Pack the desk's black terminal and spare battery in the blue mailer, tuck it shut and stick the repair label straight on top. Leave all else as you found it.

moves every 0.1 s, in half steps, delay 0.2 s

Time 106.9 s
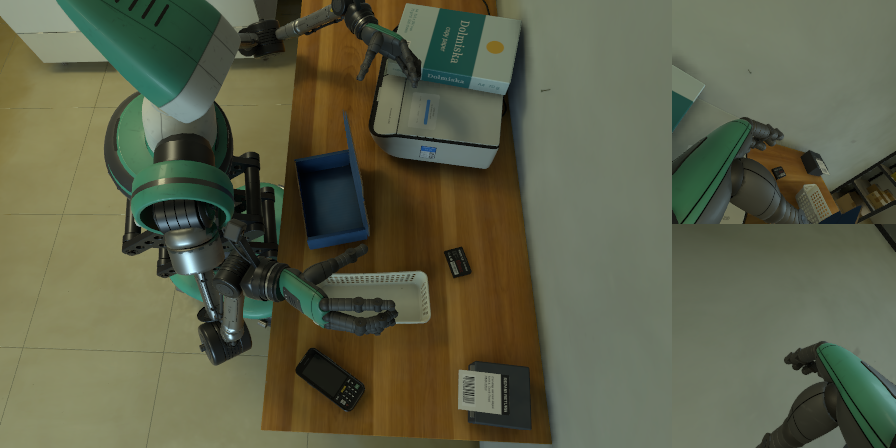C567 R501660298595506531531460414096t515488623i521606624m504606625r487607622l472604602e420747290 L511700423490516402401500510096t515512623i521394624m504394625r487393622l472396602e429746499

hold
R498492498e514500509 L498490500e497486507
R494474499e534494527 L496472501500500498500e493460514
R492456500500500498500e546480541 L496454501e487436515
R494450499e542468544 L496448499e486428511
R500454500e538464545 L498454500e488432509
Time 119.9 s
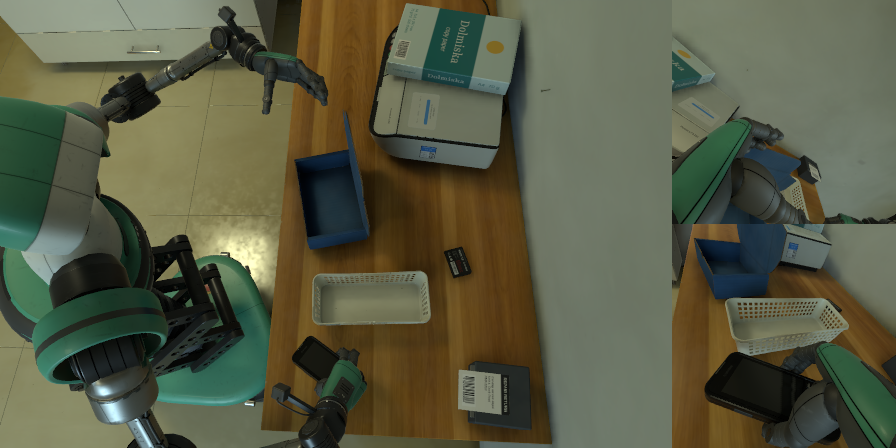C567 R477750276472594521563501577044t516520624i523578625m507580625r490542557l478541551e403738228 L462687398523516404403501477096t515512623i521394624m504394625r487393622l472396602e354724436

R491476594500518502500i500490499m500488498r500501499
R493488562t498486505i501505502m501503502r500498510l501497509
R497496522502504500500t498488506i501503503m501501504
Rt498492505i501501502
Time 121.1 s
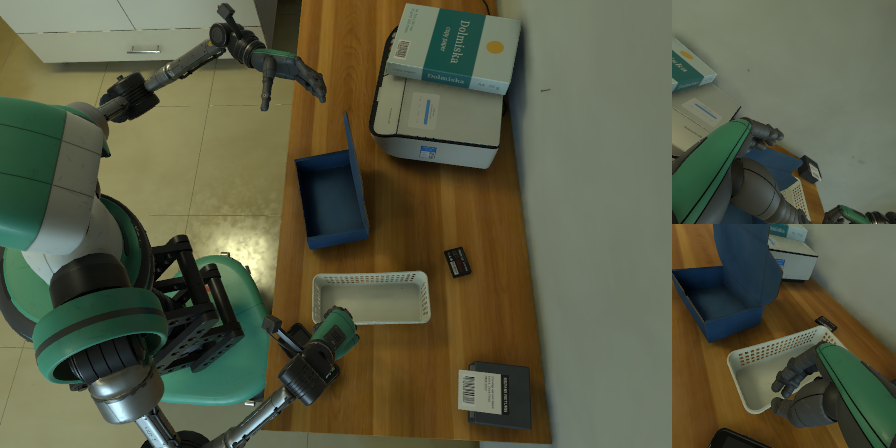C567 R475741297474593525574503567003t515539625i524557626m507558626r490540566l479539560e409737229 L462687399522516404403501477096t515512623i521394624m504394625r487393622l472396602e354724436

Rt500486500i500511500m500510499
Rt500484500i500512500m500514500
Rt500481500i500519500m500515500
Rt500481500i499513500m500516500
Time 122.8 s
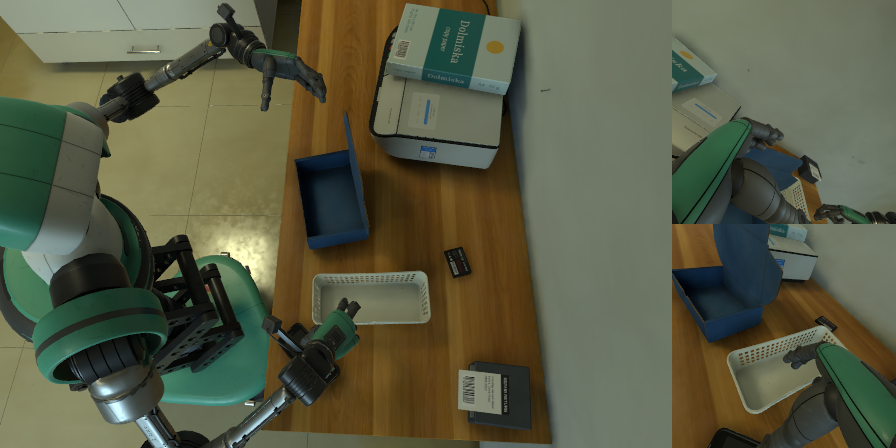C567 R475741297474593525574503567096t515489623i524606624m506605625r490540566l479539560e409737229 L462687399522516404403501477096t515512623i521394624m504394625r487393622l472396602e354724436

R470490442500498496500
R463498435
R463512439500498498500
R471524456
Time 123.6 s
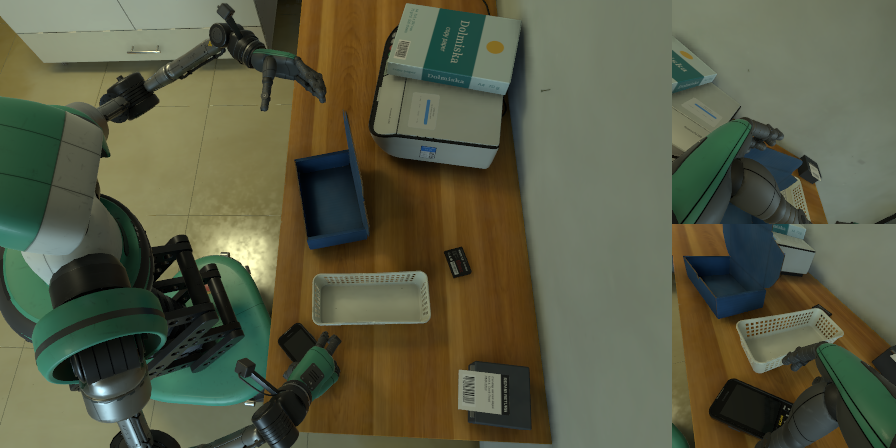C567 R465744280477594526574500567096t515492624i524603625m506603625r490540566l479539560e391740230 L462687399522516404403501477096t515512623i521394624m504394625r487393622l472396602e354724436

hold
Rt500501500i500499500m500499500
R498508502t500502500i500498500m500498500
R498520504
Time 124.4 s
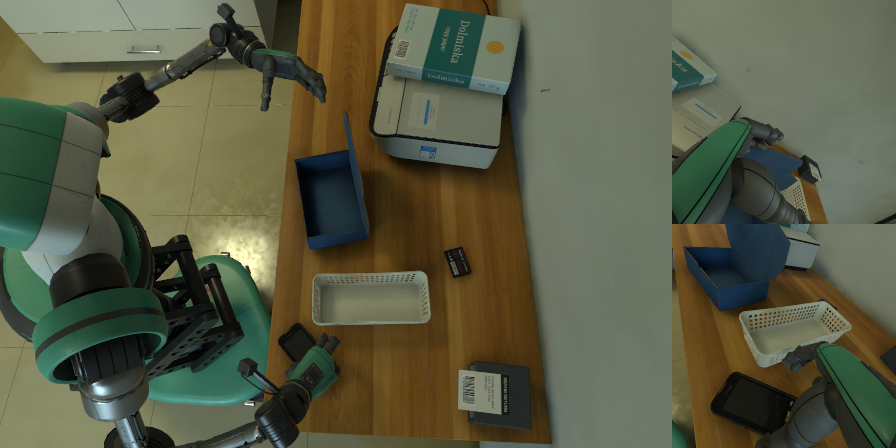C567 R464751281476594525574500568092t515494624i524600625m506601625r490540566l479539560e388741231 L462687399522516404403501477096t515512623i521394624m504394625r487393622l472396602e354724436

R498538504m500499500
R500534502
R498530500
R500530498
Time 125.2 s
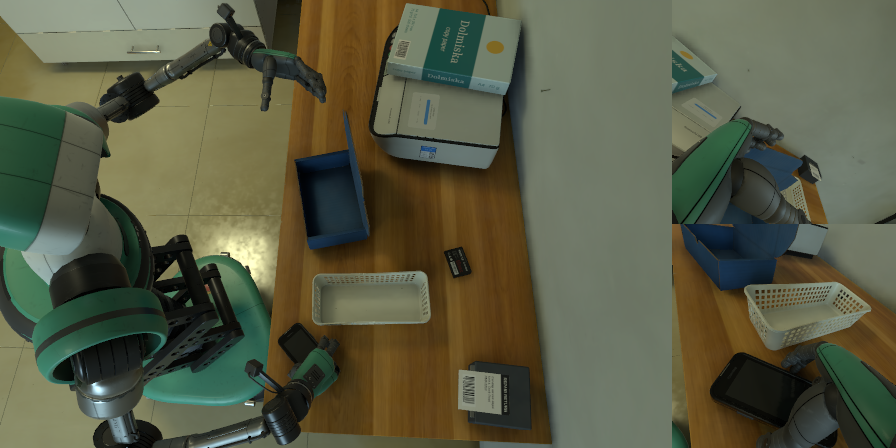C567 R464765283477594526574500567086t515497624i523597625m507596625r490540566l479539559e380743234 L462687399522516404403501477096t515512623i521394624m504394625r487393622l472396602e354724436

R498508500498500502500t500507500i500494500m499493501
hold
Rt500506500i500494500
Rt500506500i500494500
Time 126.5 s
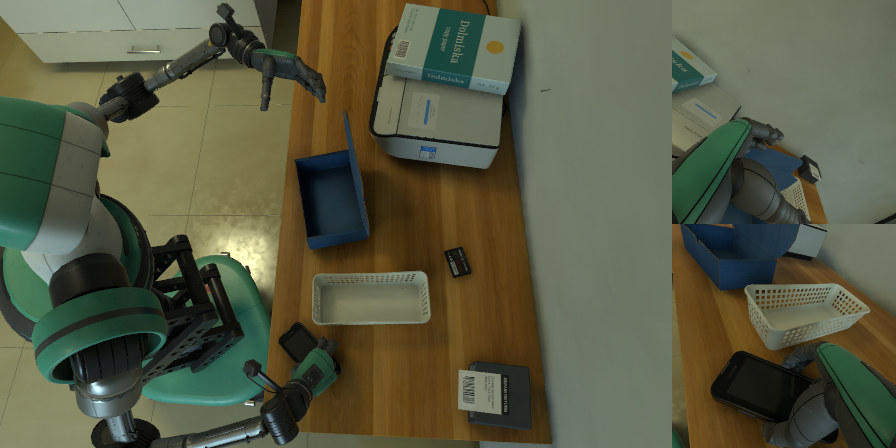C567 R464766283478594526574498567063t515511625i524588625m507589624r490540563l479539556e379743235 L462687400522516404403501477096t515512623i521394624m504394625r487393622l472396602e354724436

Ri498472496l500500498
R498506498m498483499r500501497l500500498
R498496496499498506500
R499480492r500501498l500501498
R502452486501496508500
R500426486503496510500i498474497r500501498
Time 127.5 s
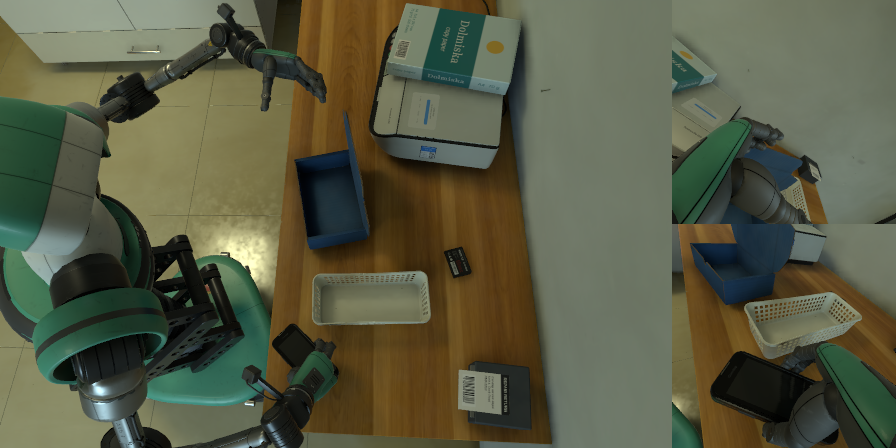C567 R462752280469591526572504570062t514511624i524587625m506588625r490542556l478541551e387740230 L462687399522516404403501477096t515512623i521394624m504394625r487393622l472396602e354724436

R511484598499508508500e558504507
R516490603500512504500
R520492603500514502500
R521492601500516500500
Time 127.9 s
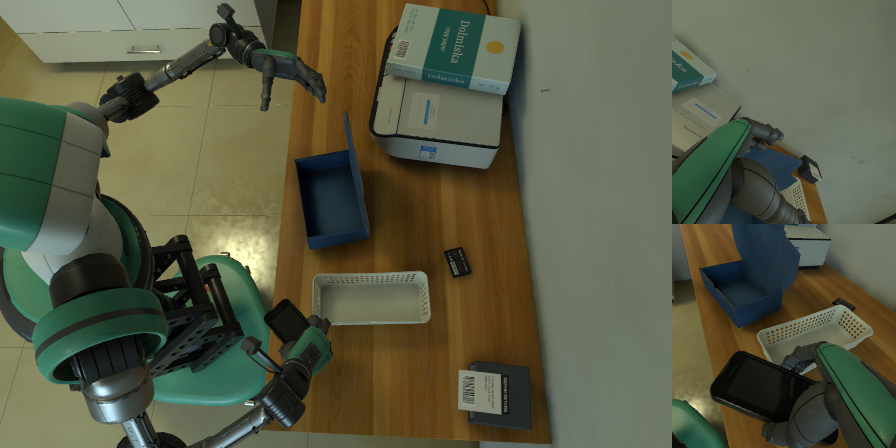C567 R461743293462588528573511567062t515511624i524587625m506588625r490543556l478542551e398739229 L462687399522516404403501477096t515512623i521394624m504394625r487393622l472396602e354724436

R518492603498516498500
R516492605498516498500e572504541
R514492604498518498500e568510556
R512490604498518496500
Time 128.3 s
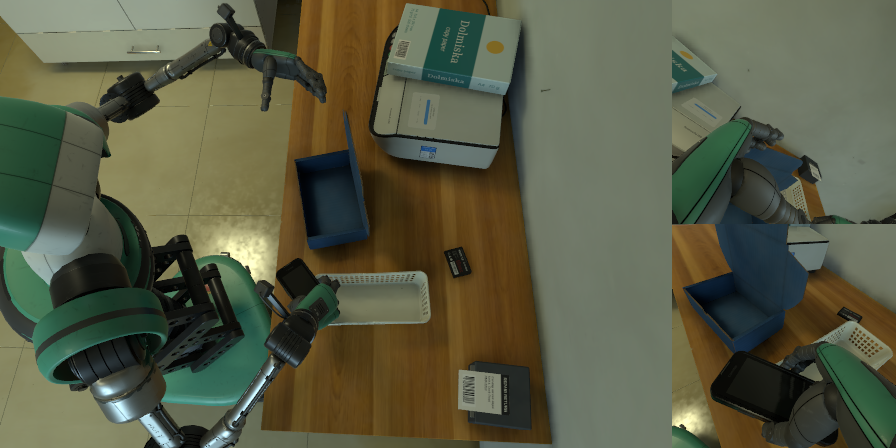C567 R465742315463588530580513559062t515511624i524587625m506588625r490543556l478542551e413739232 L462687399522516404403501477096t515512623i521394624m504394625r487393622l472396602e354724436

R510490604498518496500
R510490606498520496500
R510490606499520494500
R508490606499520492500
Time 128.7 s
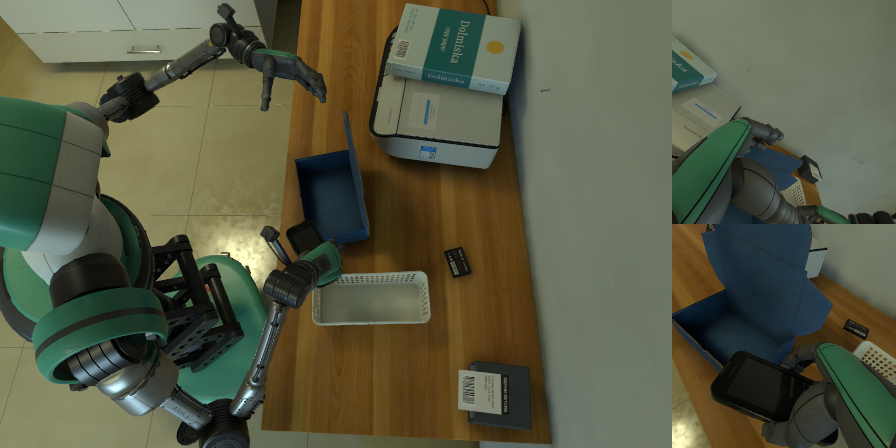C567 R467740337469590532587513548062t515511624i524587625m506588625r490543556l478542551e428740246 L462687399522516404403501477096t515512623i521394624m504394625r487393622l472396602e354723436

R508494606499520492500
R506498603497522490500
R503504595497522488500t505540490i497473496
R501510581498522486500
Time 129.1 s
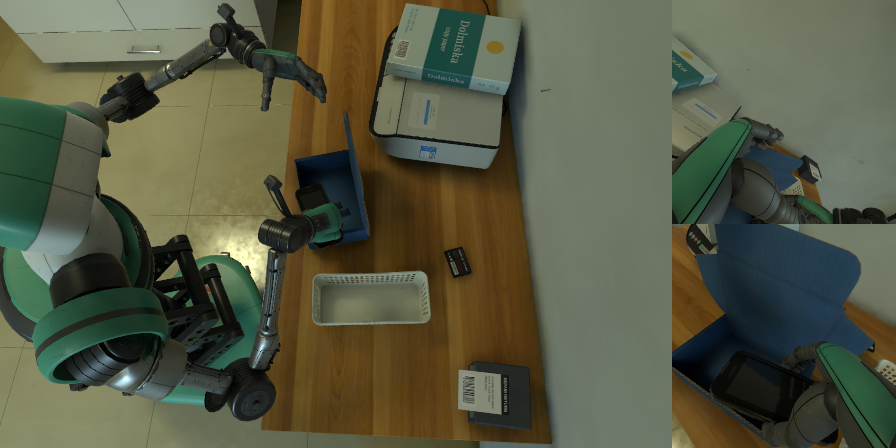C567 R470739359478591534593510534062t515511624i524587625m506588625r490543556l478542551e437741266 L462687399522516404403501477096t515512623i521394624m504394625r487393622l472396602e354723436

R498512552498516486500
R497510528499510490500
hold
hold
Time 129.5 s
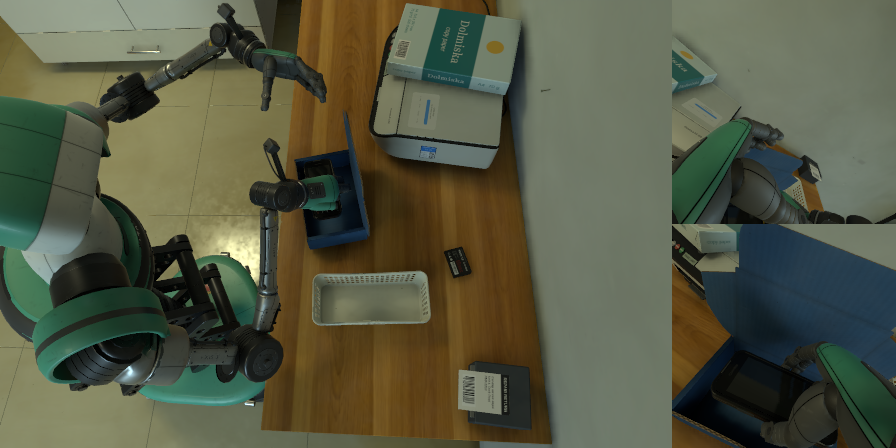C567 R471742376491594533598502520062t516510624i523587625m506587625r490543556l478542551e438740282 L462687400522516404403501477096t515512623i521394624m504394625r487393622l472396602e354723436

R498498500500500498500
hold
Rt503540490m501486497
R500500500
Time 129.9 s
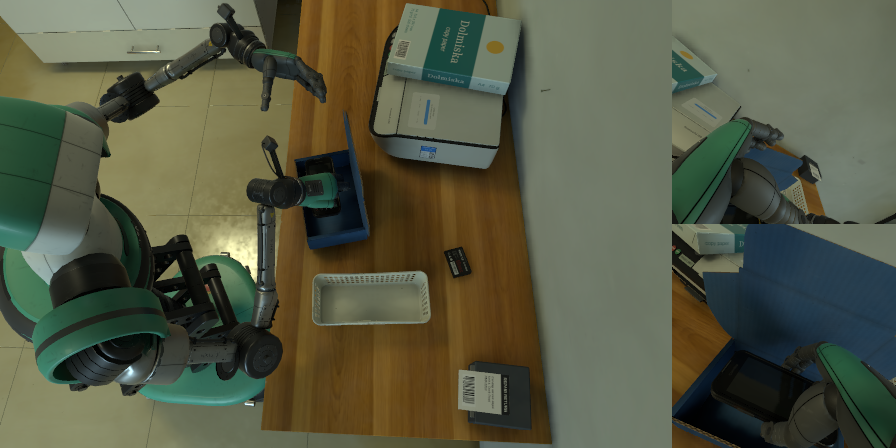C567 R471742377494594534598500518062t516510624i523587625m506587625r490543556l478542551e438741283 L462687399522516404403501477096t515512623i521394624m504394625r487393622l472396602e354723436

R502510502
R504522504
R504536504
R504546504500498500500
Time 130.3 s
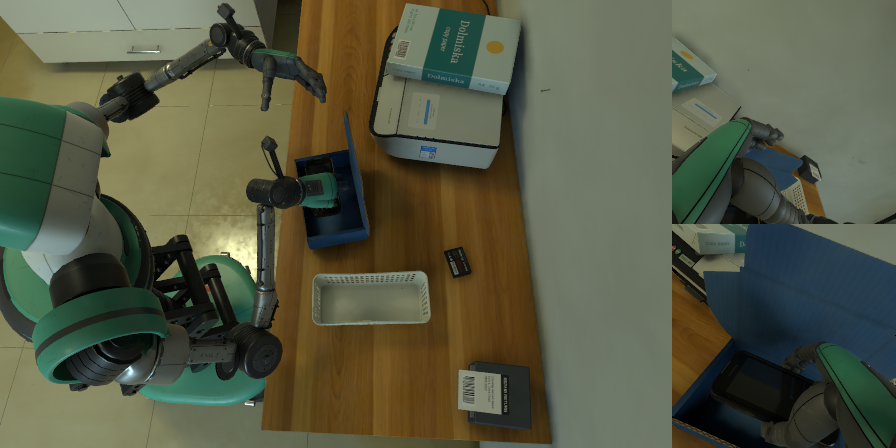C567 R471743378494594534598500518062t516510624i523587625m507587625r490543556l478542551e438741283 L462687399522516404403501477096t515512623i521394624m504394625r487393622l472396602e354723436

R504552504t502540490
R502552502
R500546500
R500538500
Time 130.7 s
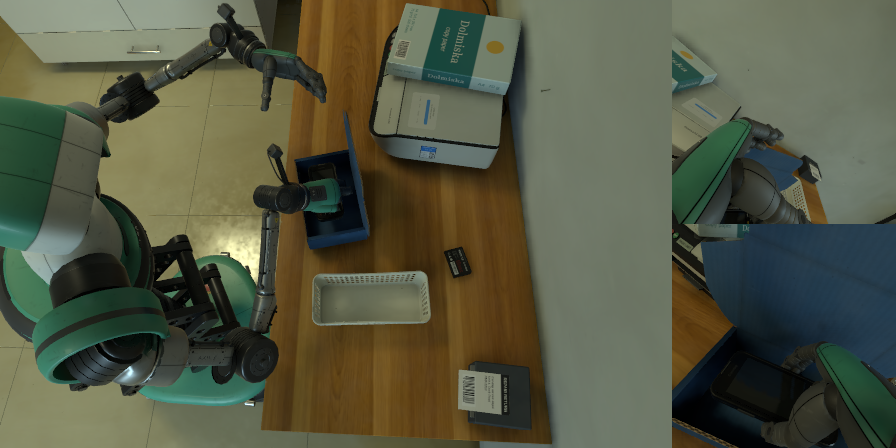C567 R472753379494594534598500519062t515510624i523587625m507588625r490543556l478542551e435743281 L462687399522516404403501477096t515512623i521394624m504394625r487393622l472396602e354723436

R500528500
R498520500
R498514500
R500512498t503530495i499480499m500489499
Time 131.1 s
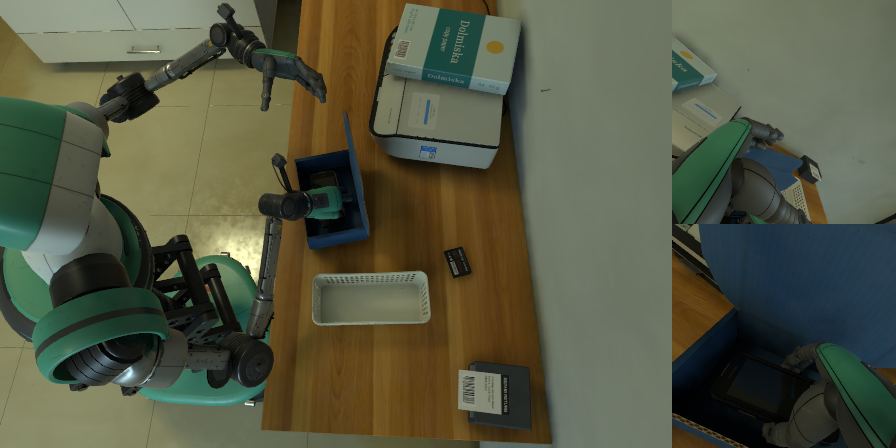C567 R472762379494594534598500519062t514511624i523587625m507588625r490543556l478542551e432745278 L462687399522516404403501477096t515512623i521394624m504394625r487393622l472396602e354723436

R500506498t501510499i500493500m500496500
Rt500499500i500501500m500501500
Rt500499500
Rt500499500i499502500m500502500
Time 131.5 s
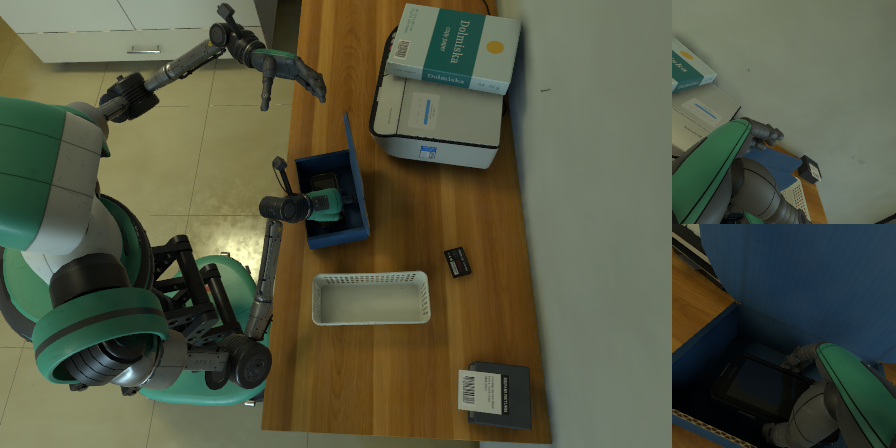C567 R472765379494594534598499519063t514510624i524587625m507588625r490543556l478542551e431745278 L462687399522516404403501477096t515512623i521394624m504394625r487393622l472396602e354723436

Ri500503500m499503501
R500502500t501496500i500506500m499507501r500499502l500499501
Rt501488499i500510500m499514501l501497503
Rt501490500i500506500m499515501r500500505l500499504
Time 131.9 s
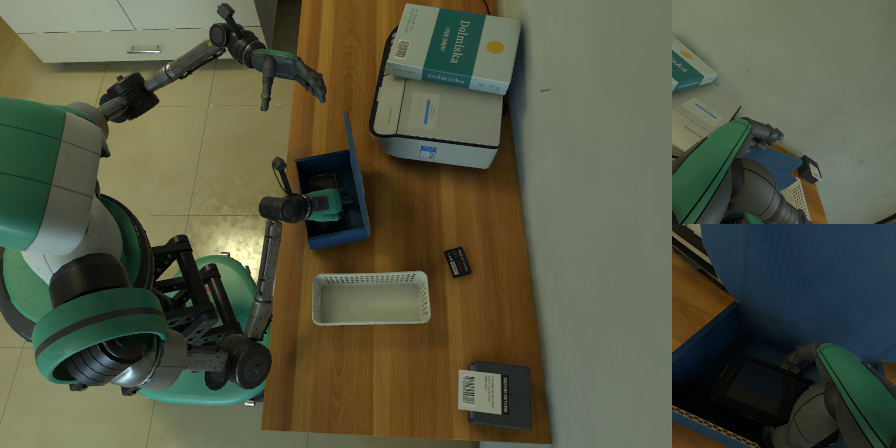C567 R472765379494594534598499519069t514506624i523591625m507589624r490543556l478542551e431746278 L462687399522516404403501477096t515512623i521394624m504394625r487393622l472396602e354723436

Rt501494500i500501500m499513500r500499504l501498504
Rt501496500i501497500m498509500r500499506l501499505
Rt501499500i501497500m499497500r500499506l501499505
Rt501500500m499495500
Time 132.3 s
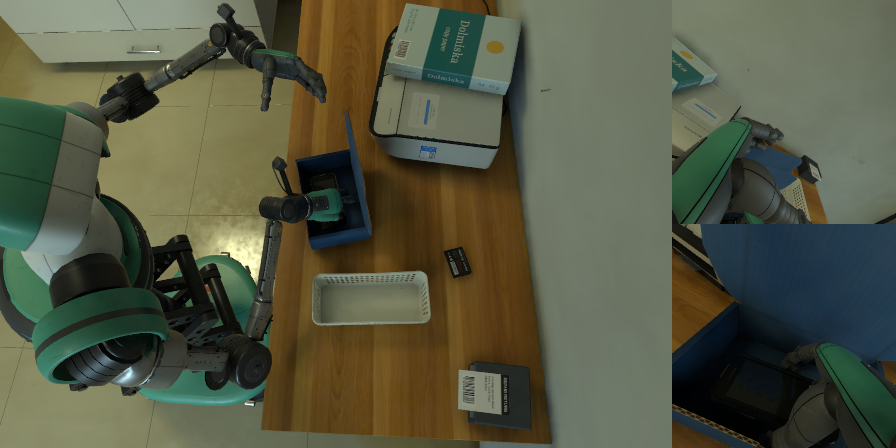C567 R472765379495594534598499518087t514499625i523597625m507604625r490541561l478539555e431746278 L462687399522516404403501477096t515512623i521394624m504394625r487393622l472396602e354724436

hold
Rm500494501
R498500500m500494501
R496490500
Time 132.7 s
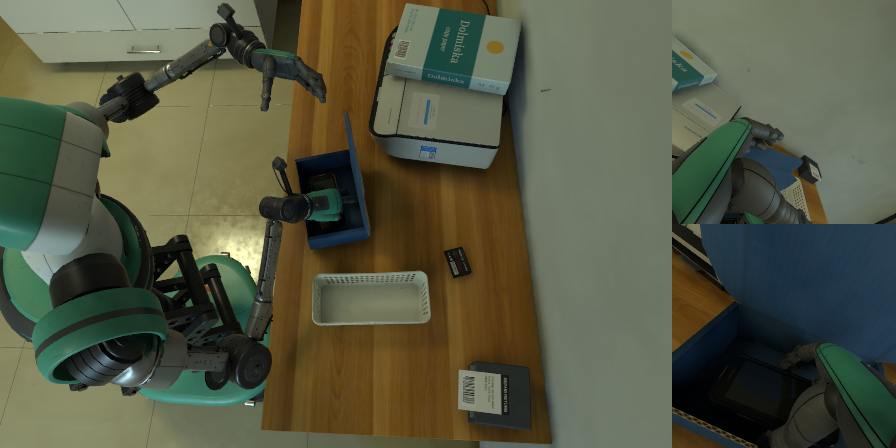C567 R472765379495594534598499518085t515498625i524595625m507603625r490541566l479539560e431746278 L462687399522516404403501477096t515512623i521394624m504394625r487393622l472396602e354724436

R496474500498500504500m499495500
R494446497t500504500i500498500m499499500e519488512
R491422491498502502500t500512501i499494501m500496500r500500498l500501498e524484515
R488408479500502504500t500499500i500501500m500498500r500499500l501500500e523484511
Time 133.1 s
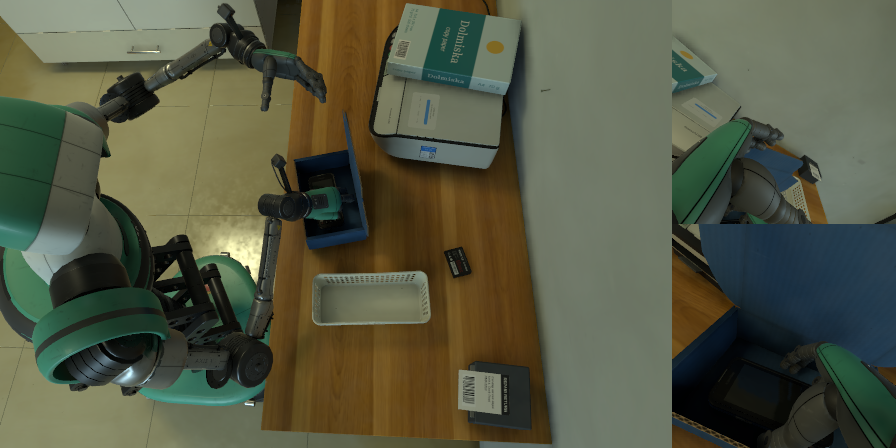C567 R471761379493594533598501518082t515499625i524595625m506597625r490541566l479539560e432745279 L462687399522516404403501477096t515512623i521394624m504394625r487393622l472396602e354724436

R484406464m500499500e520484502
R482414446502500504500r500500501l500500501
R484424430502498504500i500501500
R488436416504498504500
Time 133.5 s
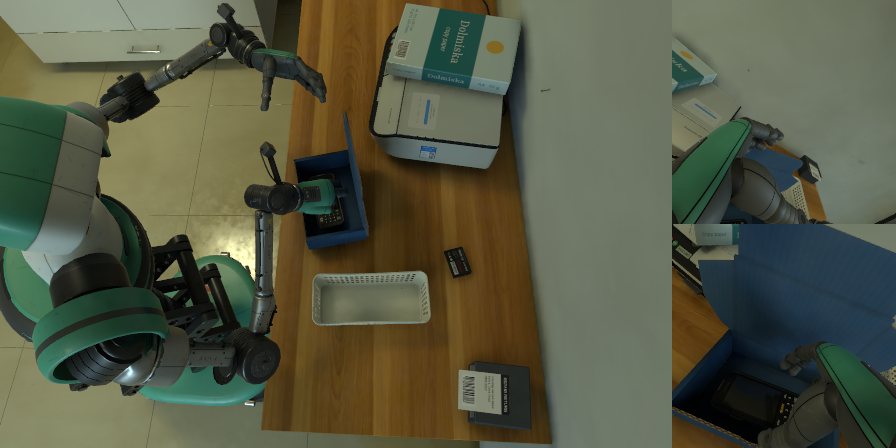C567 R468742373492594533598502517079t515500625i524594626m506595625r490540566l479539559e437742280 L462687400522516404403501477096t515512623i521394624m504394625r487393622l472396602e354724436

R492448409504498504500
R509462404504498504500
R531472407504496504500
R556486416506496505500
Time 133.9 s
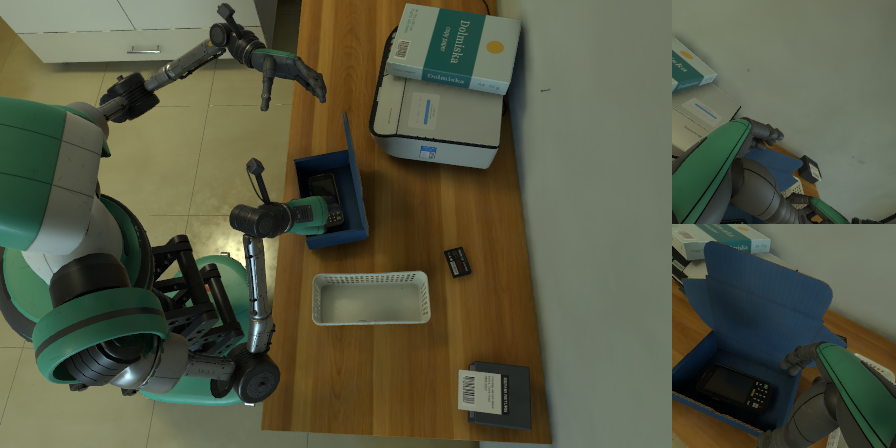C567 R466729355489593536598505519081t515499625i524595626m506595625r490540566l478539560e438741272 L462687399522516404403501477096t515512623i521394624m504394625r487393622l472396602e354724436

R575500428506498505500
R587510442506498503500
R594516454506498501500
R599520463506500501500
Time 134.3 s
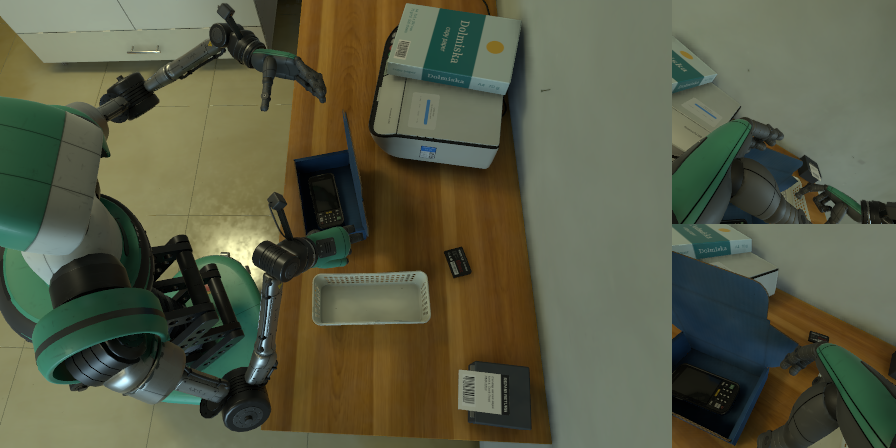C567 R479727338485591539598507521081t515499625i524595626m506595625r490540566l478539560e435741259 L462687399522516404403501477096t515512623i521394624m504394625r487393622l472396602e354724436

R600522469506500501500
R601522477508500499500
R603522484508500499500
R602524488506500499500
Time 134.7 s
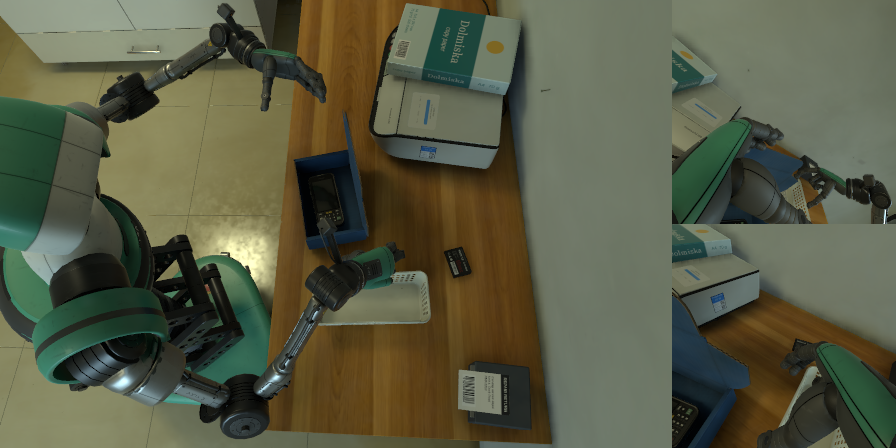C567 R501731331483588543597507523081t515499625i524595626m506595625r490540566l478539560e436739256 L462687399522516404403501477096t515512623i521394624m504394625r487393622l472396602e354724436

R603522494508500497500
R603522500508500497500
R602522504508500499500
R602526510508500497500
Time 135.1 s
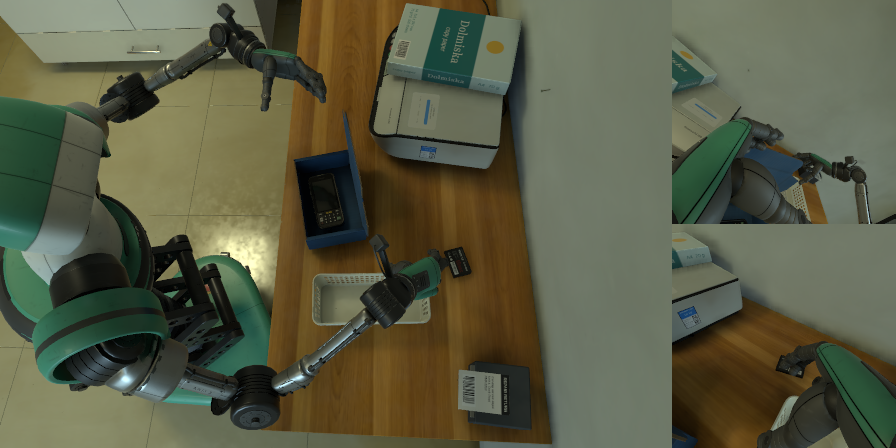C567 R523736328483586549597506524081t515499625i524595626m506595625r490540566l478539560e442735260 L462687399522516404403501477096t515512623i521394624m504394625r487393622l472396602e354724436

R599530513506500497500
R587540516506500497500
R571544516507500495500
R543540515505502494500
